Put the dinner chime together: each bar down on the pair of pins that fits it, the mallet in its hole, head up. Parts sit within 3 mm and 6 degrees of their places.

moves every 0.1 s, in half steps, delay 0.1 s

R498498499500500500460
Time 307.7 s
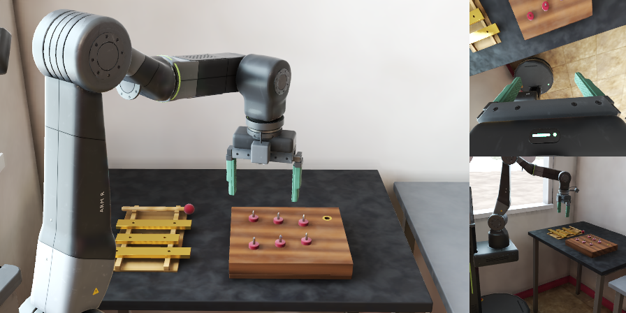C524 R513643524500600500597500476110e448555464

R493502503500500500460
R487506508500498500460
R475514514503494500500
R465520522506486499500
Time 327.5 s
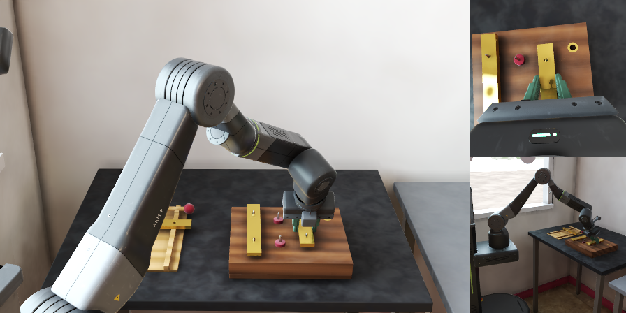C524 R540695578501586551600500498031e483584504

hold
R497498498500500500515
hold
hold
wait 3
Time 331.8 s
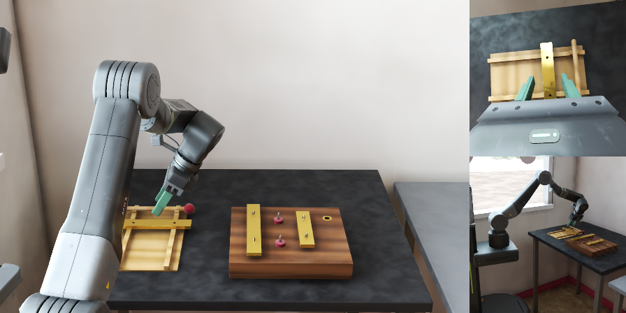C524 R451691598447585501502500600054e452590525

R494518498
R490532500501500498500
R488542499
R488544499
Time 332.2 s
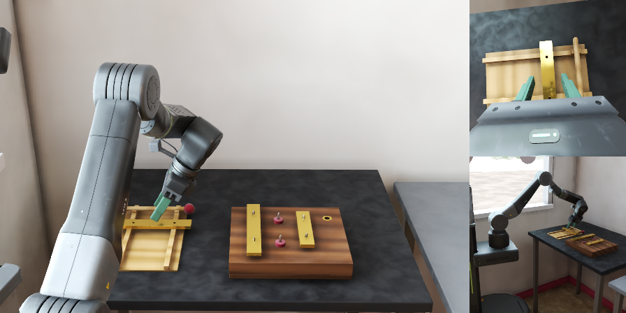C524 R450696599448585501502500600054e451591526

R491534499
R494522498
R497516498
hold
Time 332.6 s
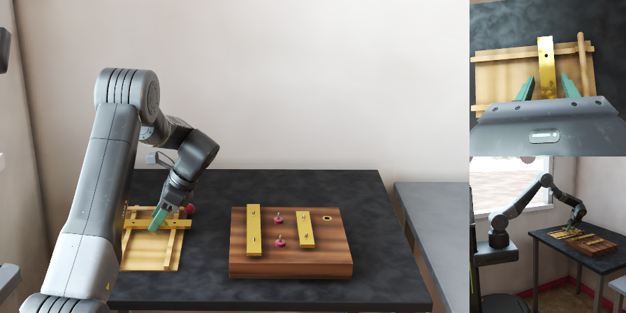C524 R448703599448585501502500600054e451595529

hold
R500498497500500500460
R500498497500500500460
R501498498500500500460
R500498500500500500460
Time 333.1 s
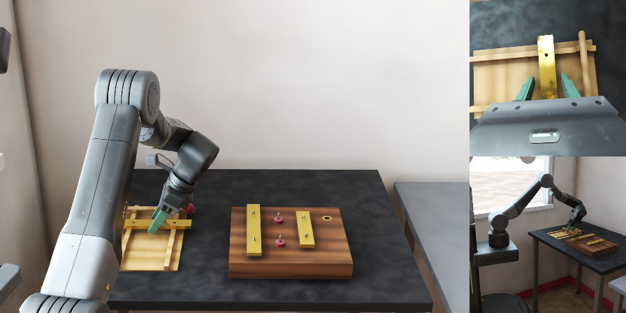C524 R448704599448585501502500600034e451595530

R498498499500500500490
R498498499500500500490
R500498497500500500490
hold
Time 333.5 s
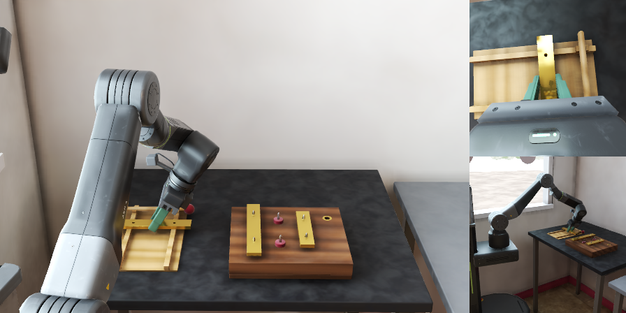C524 R448704599448585501502500600031e451595530

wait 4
R501488498
R501476498
R504454498500502500500
R510440497500508500500
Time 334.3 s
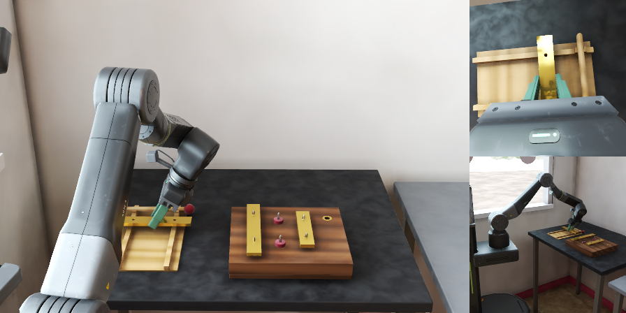C524 R448701599448585501502500600031e451594529

R527434492500522500500
R545440488500534500500
R565452484500544500500
R577464481500552500500
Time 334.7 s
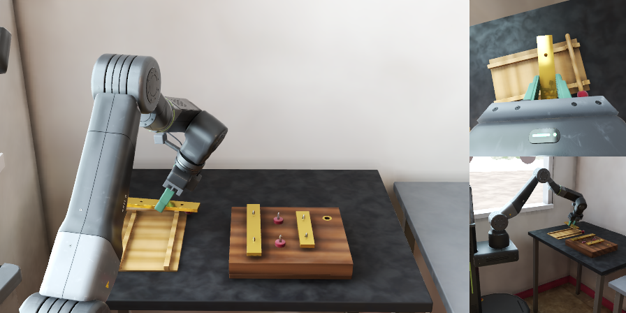C524 R456688597449586511521500598031e452586521

R584476478500554500500
R587484478500554500500
R588490476500554500500
R588492476501554498500
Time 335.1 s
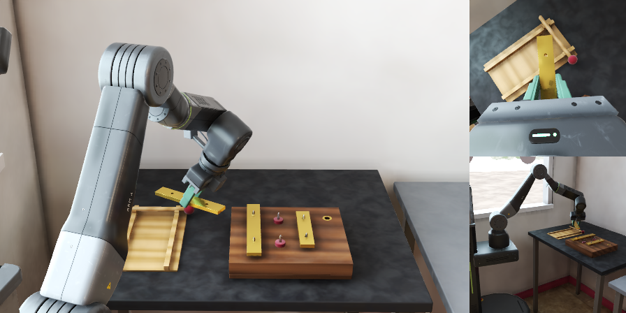C524 R474684593457585530558500582031e458579511

R589494474501554498500
R590496475500556500500
R590494475500556500500
R589494474498554499500
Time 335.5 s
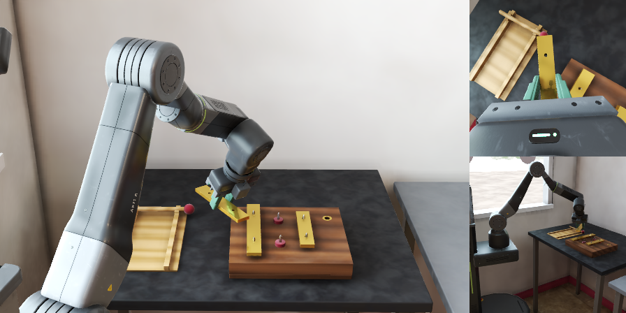C524 R493683588473585545586500552031e463575504

R589494474498552499500
R589496474501552498500
R580500476501546498500
R570506476500538500500
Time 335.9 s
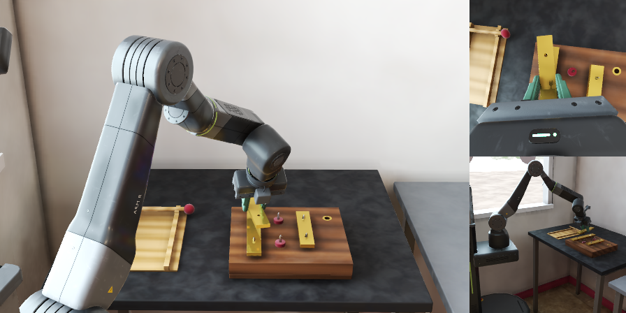C524 R513682582492585552599500515031e467573499

R558512480498526499500
R546516483500514500500
R527514490501506498500
R513514495
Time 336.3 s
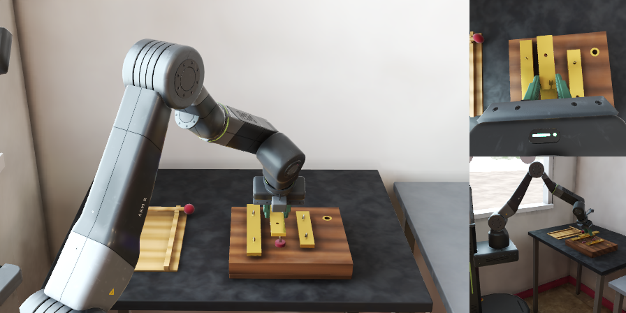C524 R524685579500585552600500499031e471575499

R502508497
hold
hold
hold
hold
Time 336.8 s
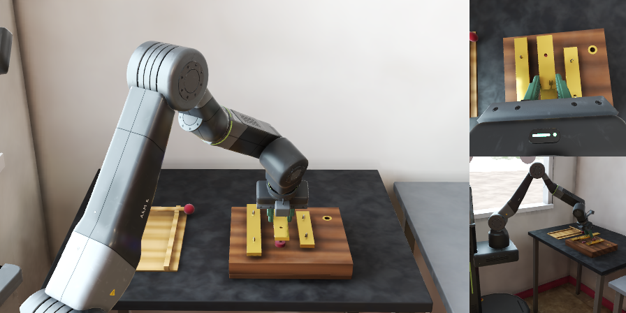C524 R525687578501585552600500498031e473576499

hold
hold
R496498499
hold
hold
R498496499
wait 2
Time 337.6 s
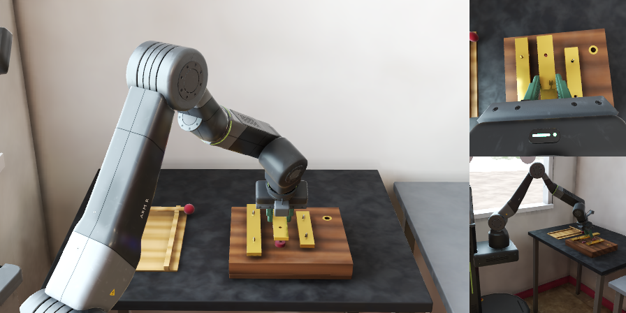C524 R525687578501585552600500498031e472576499

R498502499
R498508499
R498512499
R498510499
R498510499
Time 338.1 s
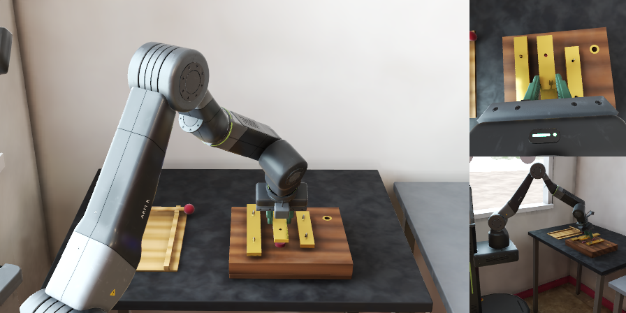C524 R525689578501585552600500499031e473576500

R498510499
R498512499
R498514499
R498514499
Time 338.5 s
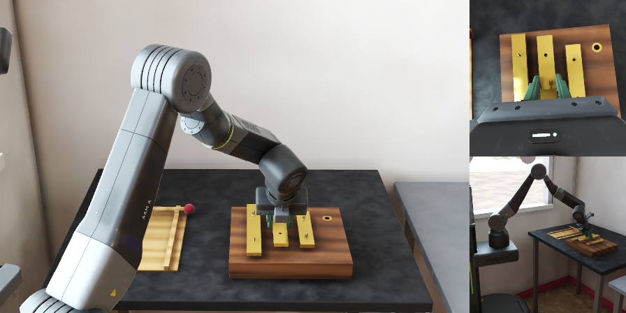C524 R525692579501585552600500498031e474578502

R498510499
R498504499
hold
hold
